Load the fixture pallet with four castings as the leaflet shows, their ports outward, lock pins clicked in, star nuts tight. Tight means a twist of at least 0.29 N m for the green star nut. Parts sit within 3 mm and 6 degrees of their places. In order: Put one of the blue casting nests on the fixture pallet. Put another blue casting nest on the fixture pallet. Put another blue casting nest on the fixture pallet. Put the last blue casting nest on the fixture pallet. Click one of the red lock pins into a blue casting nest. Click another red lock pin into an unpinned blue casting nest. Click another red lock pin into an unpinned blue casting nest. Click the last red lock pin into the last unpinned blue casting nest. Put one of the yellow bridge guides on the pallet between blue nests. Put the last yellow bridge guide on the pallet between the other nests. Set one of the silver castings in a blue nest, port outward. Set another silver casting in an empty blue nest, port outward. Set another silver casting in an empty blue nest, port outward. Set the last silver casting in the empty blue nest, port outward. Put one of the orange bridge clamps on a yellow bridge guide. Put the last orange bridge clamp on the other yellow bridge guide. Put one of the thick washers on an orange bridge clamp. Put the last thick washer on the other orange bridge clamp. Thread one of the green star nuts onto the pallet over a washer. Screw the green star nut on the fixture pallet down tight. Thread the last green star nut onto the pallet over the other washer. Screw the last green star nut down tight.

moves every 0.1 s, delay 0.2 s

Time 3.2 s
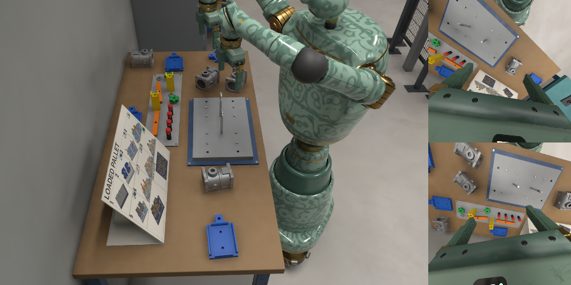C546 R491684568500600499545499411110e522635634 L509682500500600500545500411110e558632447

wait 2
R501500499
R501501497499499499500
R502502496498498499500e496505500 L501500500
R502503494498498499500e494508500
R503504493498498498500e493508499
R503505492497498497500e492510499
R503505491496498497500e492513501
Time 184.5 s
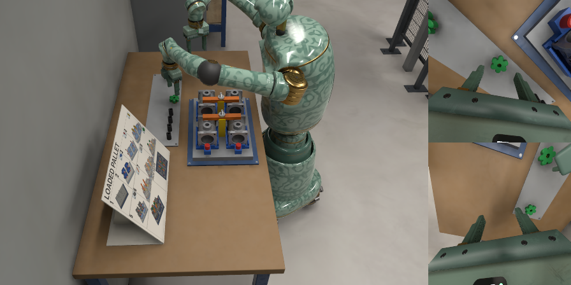C546 R476730624500600500413500451066e509680688 L450758582500600500551500414066e493693525

L500526500
L500523500
L500516500
L501508500
L501503500501500500460
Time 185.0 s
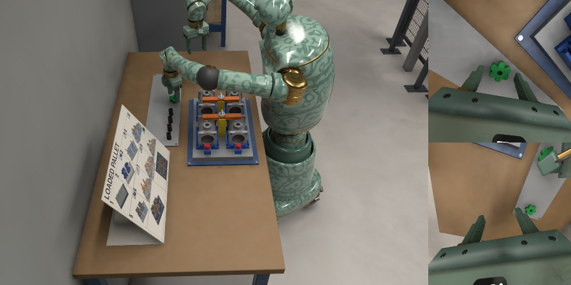C546 R476730624500600500413500451066e509680688 L449770582500600500551499414066e492700525

L500501499501501500460
L500500499500501500460
L500500500500500500490
L501500500500500500490
L501500500500500501490
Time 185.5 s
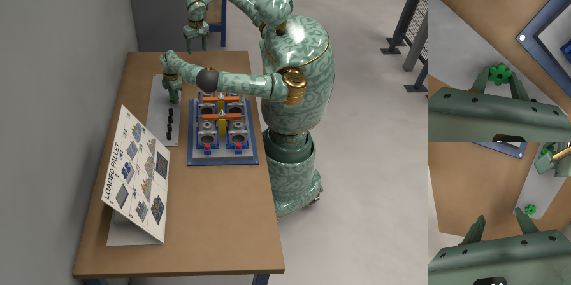C546 R476730624500600500413500451066e509680688 L450772582500600500550500413043e492701525

hold
hold
L500498500
L501489499
L503476498
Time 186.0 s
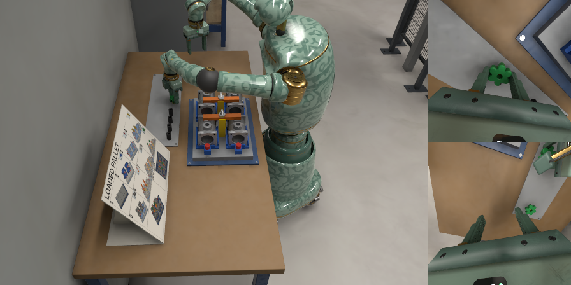C546 R476730624500600500413500451066e509680688 L450772582500600500550500413043e492700524

L509461492
R500500500 L516450484500499499500
R494504501 L526451472500498499500
R486510502 L534458463499498499500
R473520502 L540466457499498499500
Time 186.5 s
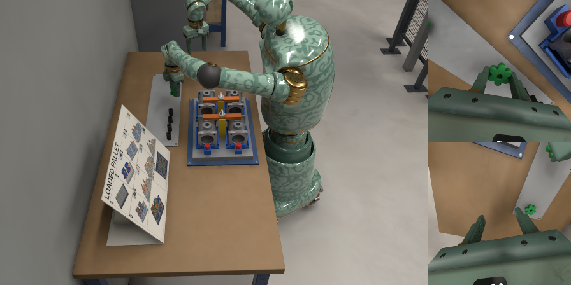C546 R476730624500600499413500451066e508681688 L454754577499600501551501414043e495686513

R462527503 L543473454500498499500
R456532504 L544476453500497498500
R454533504 L544477452499497498500
R454532505 L544477453499498499500
R457530505 L545477453499498499500
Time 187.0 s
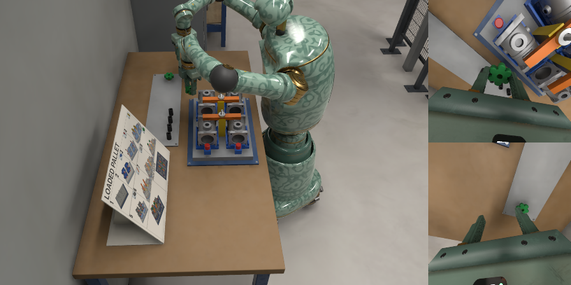C546 R460741625501600499413501451066e503686683 L474739555499600501554502416043e506675490

R469522503 L545477452499497498500
R481513502 L543478454
R491505501 L537488462499498499500
R496503500 L529499471
R498501500501500501500 L516508483
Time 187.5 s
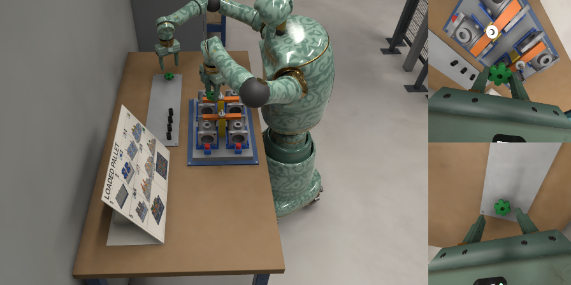C546 R441755627501600499413501451066e496694674 L497726530499600501558501418043e531671465

L505512494
L501510499
L501506500
L501503500
hold
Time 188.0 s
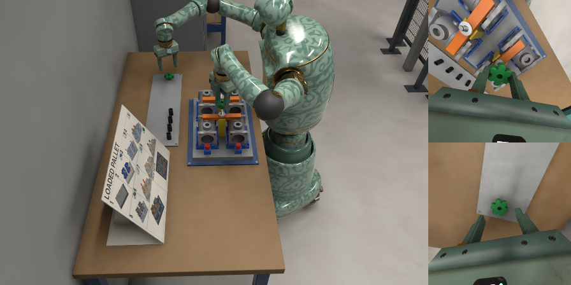C546 R440756627500600500413500451066e495695673 L504730522500600500559500419043e538676458

L501500500
hold
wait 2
L501501500
L501503501500500499500
L501505501
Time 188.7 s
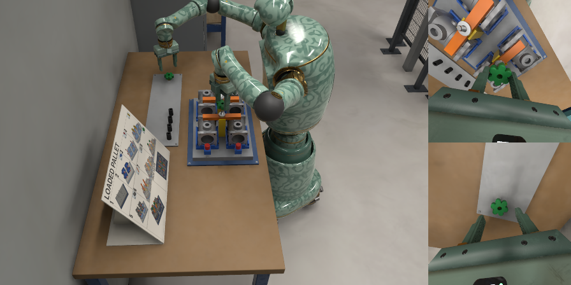C546 R440756627500600500413500451066e495695673 L505731522500600500559500419043e538676458

L500506500
L501506500
L501505500
hold
L500500500
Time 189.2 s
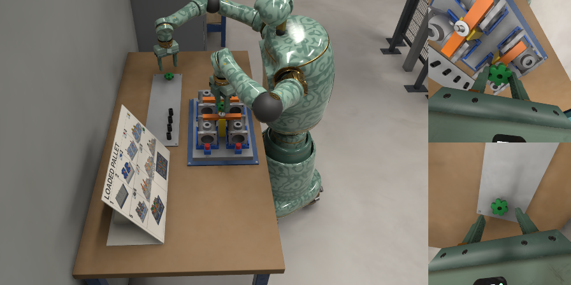C546 R440756627500600500413500451066e495695673 L505734522501600500559500419043e537678458

hold
hold
L501503500
L501506500
L501506500
L501505500
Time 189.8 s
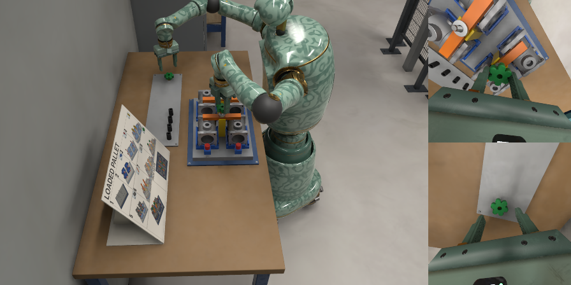C546 R440756627500600500413500451066e495695673 L505735522501600500559500419043e537678457

L501504500
hold
hold
L501504500500524500500
L501504500500549500500
L501504500500558500500
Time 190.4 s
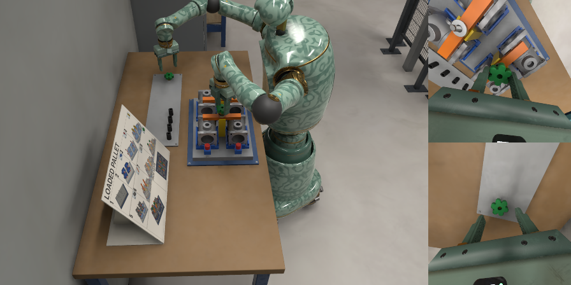C546 R440756627500600500413500451066e495695673 L505736522501600500559500419043e537679457

L501504500500558500500
L501504500501559500500
L501504500501560500500
L501504500501559500500
L501504500501559500500
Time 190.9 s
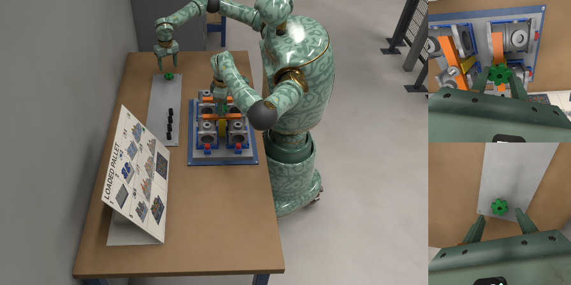C546 R440756627500600500413500451066e495695673 L505736522501600500463500407043e534685456

L501504500501559500500
L501503500501559500500
L501503500501559500500
L501503500501560499500
L501503500501559499500
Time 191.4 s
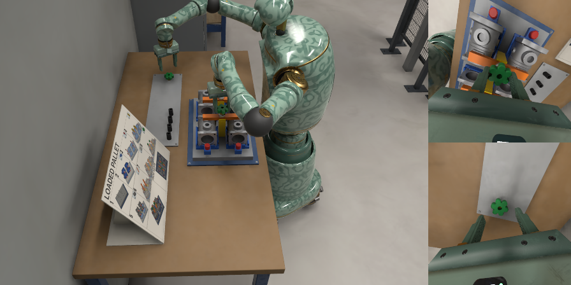C546 R440756627500600500413500451066e495695673 L505736522500600499400500491043e531692456

L501503500501559499500
L501503500501559499500
L501503500501559499500
L501503500501560499500
L501503500501560499500e498508501
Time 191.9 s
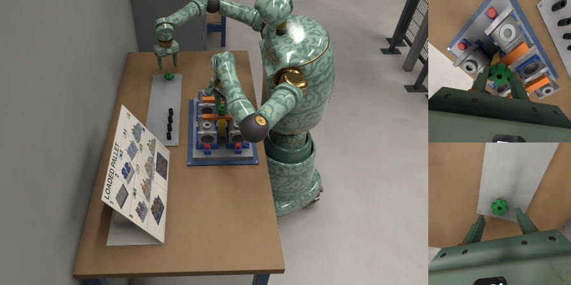C546 R440756627500600500413500451066e495695673 L505736522500600499447500585043e528699456

L501502500501559499500e500502500
L501502499500559499500e500502500
L501502499500559499500e500502500
L501502499500559499500e500501500
L501502499500559499500e500501500
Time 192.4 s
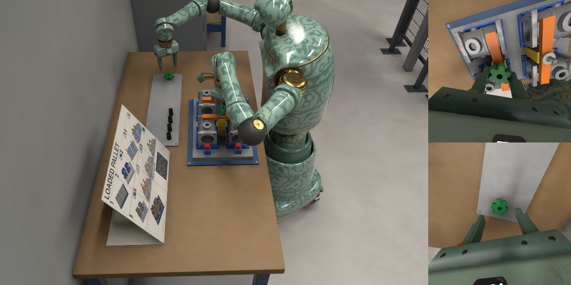C546 R440756627500600500413500451066e495695673 L505736522500600500552500585043e527702457

L501502499500555499514
L501502499500535499500e498504502
hold
L500499500500502500500
L501499501500497500500
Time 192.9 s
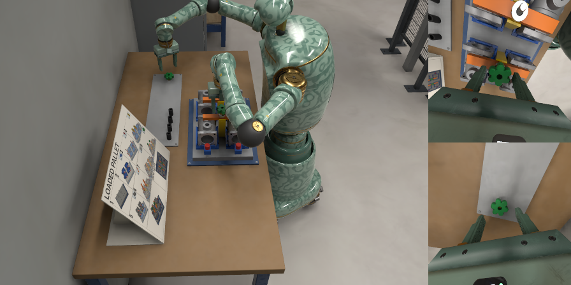C546 R440756627500600500413500451066e495695673 L505737522501600500600499507057e527704457

L501500500500477500500
L500500500499456500500
L501499500499447500500
L501499501500446500500
L501499500500446500500
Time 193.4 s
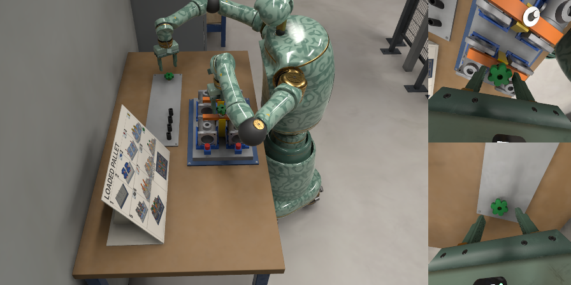C546 R440756627500600500413500451066e495695673 L505737522501600500593499538057e528701456

L500499500500445500500
L500499500500445500500
L501499500499446500500
L501499500499446500500
L501499500500446500500
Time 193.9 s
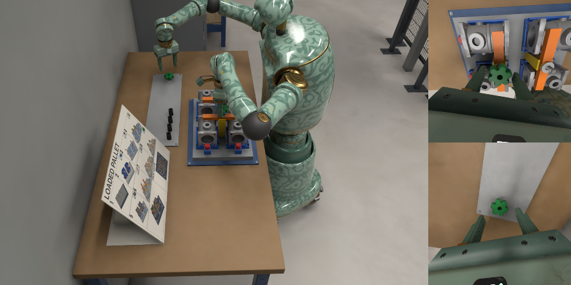C546 R440756627500600500413500451066e495695673 L505737522501600500504500600057e531693456

L500499500500445500500
L501499500499446500500
L501499501499446500500
L500500501500446500500
L500500500500445500500e506486502
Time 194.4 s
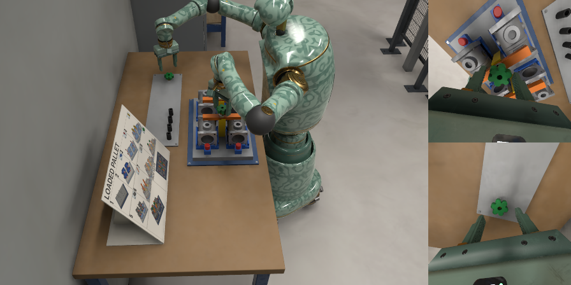C546 R440756627500600500413500451066e495695673 L505737522501600500423501563057e533688456

L501499500500445500500
L501498500500445500500
L501499500500446500500
L500500500500446500500
L500499500499446499500
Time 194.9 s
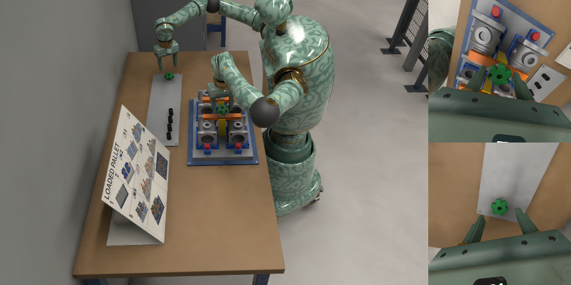C546 R440756627500600500413500451066e495695673 L505737522501600500406501465057e536681457

L501499500500446499500e503492503
L501499500500446500500e502498500
L501499500500445500500e501499500
L501499500500445500500e501499500
L501500500499445500500e499502499
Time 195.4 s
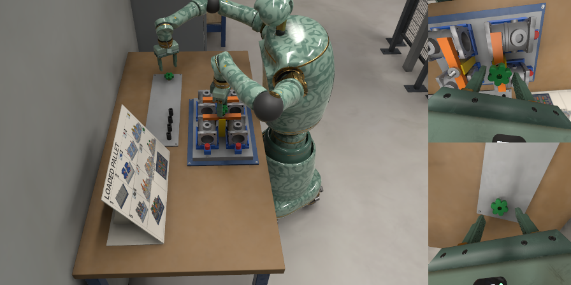C546 R440756627500600500413500451066e495695673 L505737522501600500491500400057e538676458

L500500500500449500500
L500499500500469500500
L501499500500489500500
hold
hold
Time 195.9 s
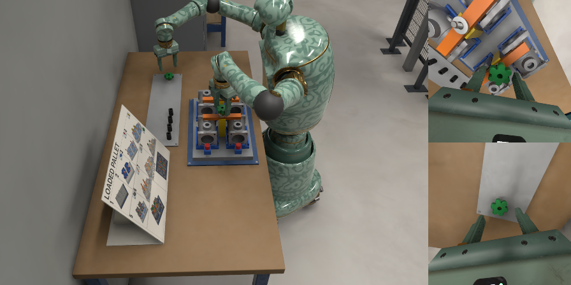C546 R440756627500600500413500451066e495695673 L505736522501600500565500424057e538675458

L500499500500501500460
L501499501500500500460
L501499500500500500460
L501499500500500500490
L501499500500504500490
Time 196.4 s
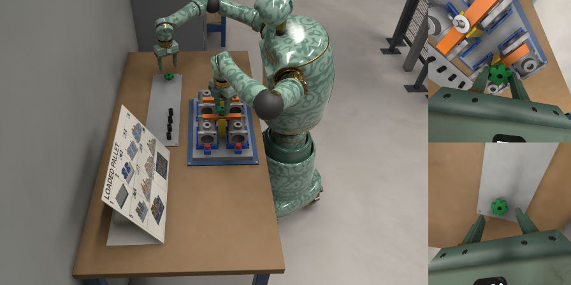C546 R440756627500600500413500451066e495695673 L505737522501600500566500424044e538675458

L501499500500525500490
L501500500500547500500
L501500500500556500500
L501500500501558500500
L501500500501559500500
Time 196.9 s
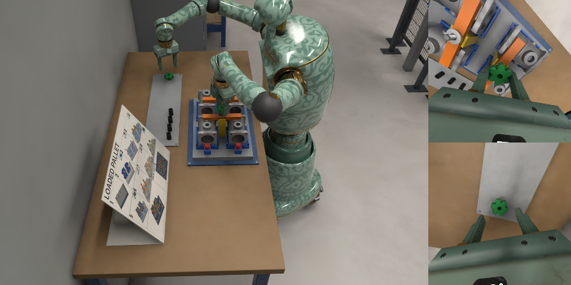C546 R440756627500600500413500451066e495695673 L505737522501600500534500406044e537678458

L501500500501559500500
L501500500501558500500
L501500500501558500500
L501500500501559500500
L501500499501559500500
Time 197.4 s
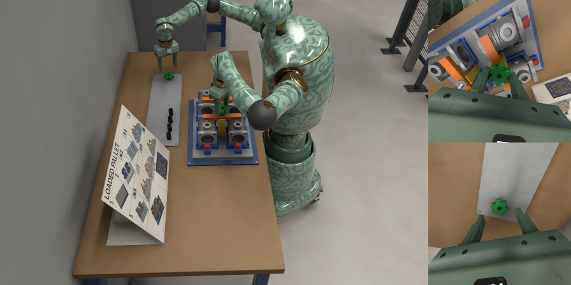C546 R440756627500600500413500451066e495695673 L505737522501600499431500427044e534685456

L501500499501558499500
L501500499501559499500
L501500499501559499500
L501500499501558499500
L500500499501559500500
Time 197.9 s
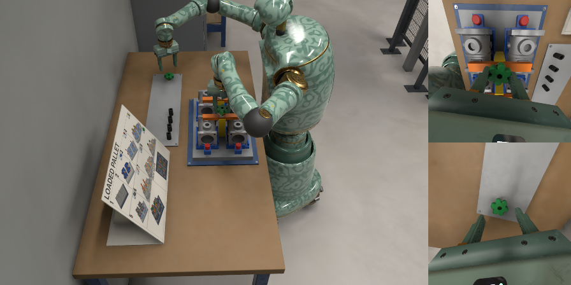C546 R440756628500600500413500451066e495695673 L505737522500600500405500530044e531693456

L500500499500559500500
L500500499501559500500
L500500499501558500500
L500500499501558500500e498509500
L500500500501559500500e499504500
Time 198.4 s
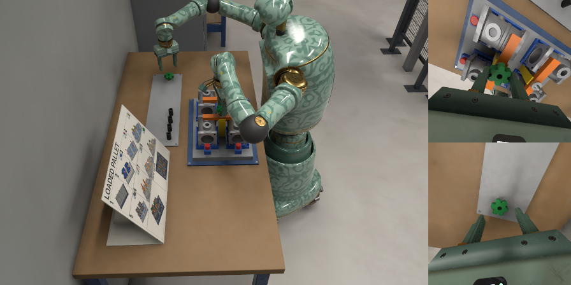C546 R440756627500600500413500451066e495695673 L505737522501600500484500599044e528700456

L500500500501559500500e500502500
L500500500501558500500e500502500
L500500500501558499500e501500499
L501500500501555499514e501501499
L501500500501535499500
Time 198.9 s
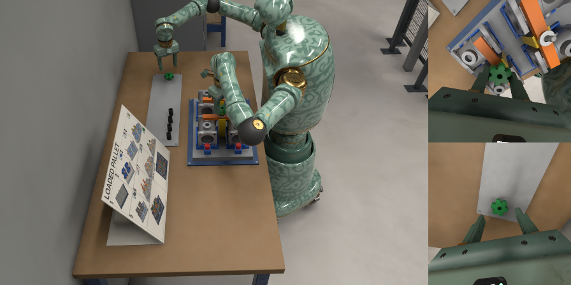C546 R440756627500600500413500451066e495695673 L505737522500600499581500559044e527702457

hold
hold
hold
hold
L500499500500496500500
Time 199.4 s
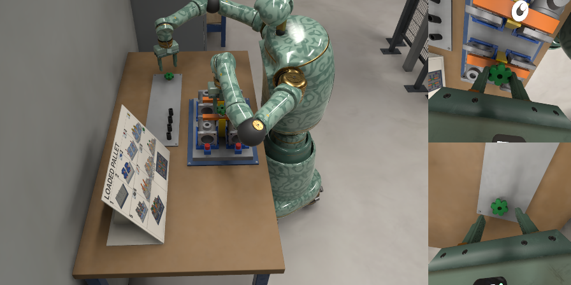C546 R440756627500600500413500451066e495695673 L505737522500600500600500510044e527703457

L500499500500477500500
L501499500500456500500
L501499500500446500500
L501499500500445500500
L501500500500445500500
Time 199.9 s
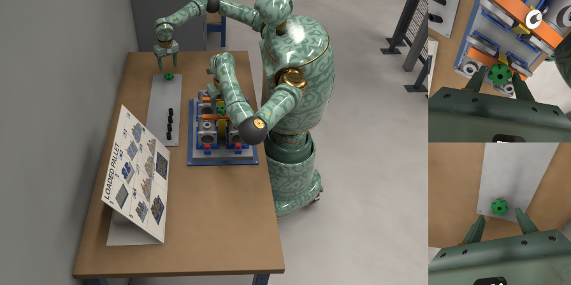C546 R440756627500600500413500451066e495695673 L505737522501600500585499552058e529699456

L501500500499444500500
L500499500499445500500
L500499501500445500500
L501499500500445500500
L501499500500445500500
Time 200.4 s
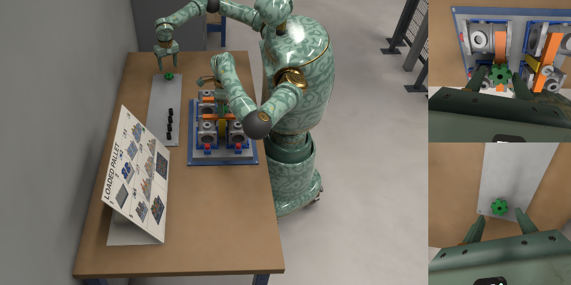C546 R440756627500600500413500451066e495695673 L505737522501600500497500600058e531692456

L501499500500444500500
L501499500499444500500
L500500500499445500500e505485502
L500500501500445500500
L501499500500445500500
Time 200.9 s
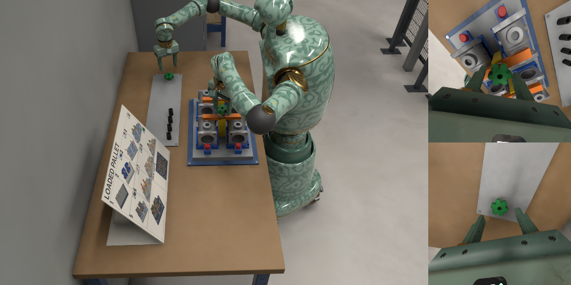C546 R440756627500600500413500451066e495695673 L505737522501600500412501547058e534686456

L501499500500445500500
L501499500500445500500
L500499500500445499500
L500499500500444499500
L501499500499444500500
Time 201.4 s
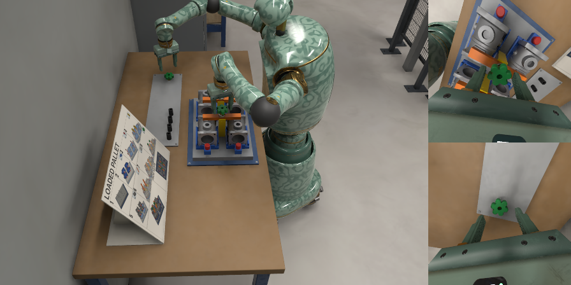C546 R440756627500600500413500451066e495695673 L505737522500600500410500457058e536681457

L501500500499445500500e501496501
L501500501500445500500e499502499
L500500500500445500500e500501499
L501499500500445500500e501501499
L501499500500445500500
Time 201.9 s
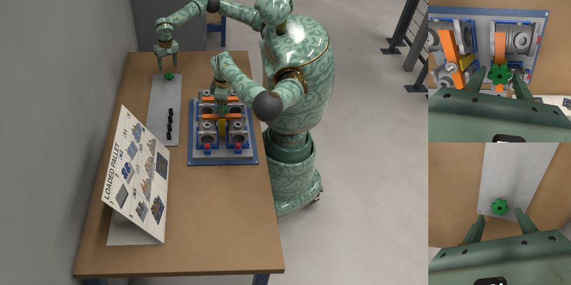C546 R440756627500600500413500451066e495695673 L505737522501600500494500400058e537677458

L501499500500448500500e502498500
L501499500500468500500
L500500500500489500500
hold
hold
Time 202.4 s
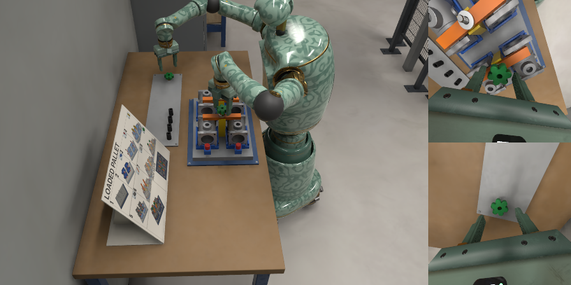C546 R440756627500600500413500451066e495695673 L505737522501600500574500433058e538676458

L501499500500500500460
L501499500500500500460
L501500500500500500460
L501500500500500500490
L501500500500504500490
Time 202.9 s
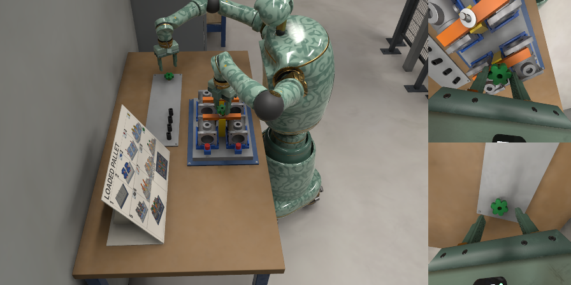C546 R440756627500600500413500451066e495695673 L505737522501600500575500434046e538676458

L501500500500523500490
L501500500500544500500
L501500500500553500500
L501500500500554500500
L501500500500554500500
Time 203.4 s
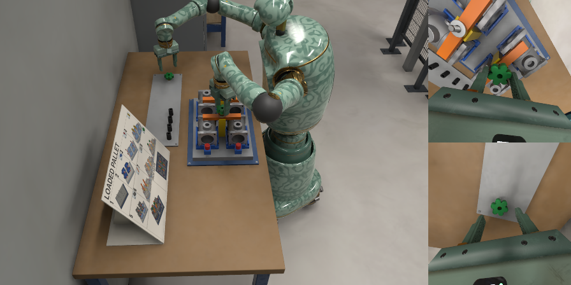C546 R440756627500600500413500451066e495695673 L505737522501600500540500408046e536680457

L501500500501554500500
L501500500501554500500
L501500500501554500500
L501500500501554500500
L501500500501554500500
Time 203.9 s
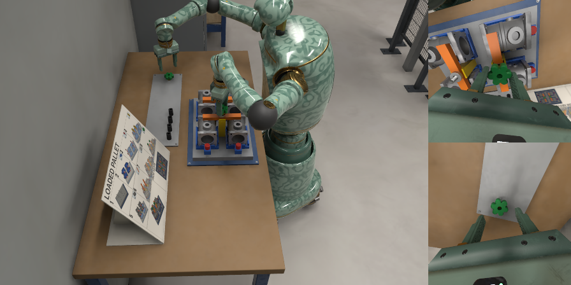C546 R440756627500600500413500451066e495695673 L505737522501600499451500413046e534685456

L501500500501555500500
L501500499501554500500
L501500499501554499500
L501500499501554499500
L501500499501554499500
